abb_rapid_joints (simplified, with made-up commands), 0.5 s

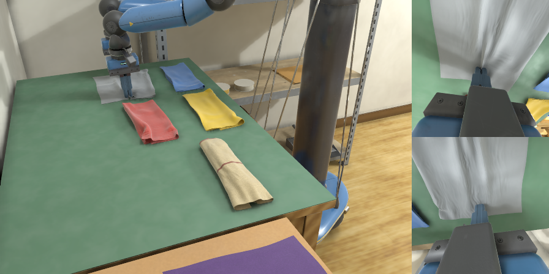R joints 4 26 72 0 -99 -91, 585 -248 822, -2 0 -100, 100 -4 -2, 0. L joints -28 46 35 1 -83 -64, 594 -63 814, -4 0 -100, -100 3 4, 2. Torso joints 687. Base. Camera 763 1102 1312, -30 -81 -50, -93 36 -2
T_ROB_R: MoveAbsJ [3.6,25.9,71.6,-0.1,-98.7,-91.2], v10, fine, tool0;
T_ROB_R: g_MoveTo 0.0;
T_ROB_L: MoveAbsJ [-28.1,46.0,34.5,1.0,-82.7,-63.6], v10, fine, tool0;
T_ROB_L: g_MoveTo 2.2;
Set_torso [686.6];
Set_base [0.0,0.0,0.0];

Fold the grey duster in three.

T_ROB_R: MoveAbsJ [3.9,23.8,74.9,0.1,-98.9,-91.6], v30, fine, tool0;
T_ROB_R: g_MoveTo 39.3;
T_ROB_L: MoveAbsJ [-28.0,46.4,33.0,1.1,-81.7,-63.7], v20, fine, tool0;
T_ROB_L: g_MoveTo 0.0;
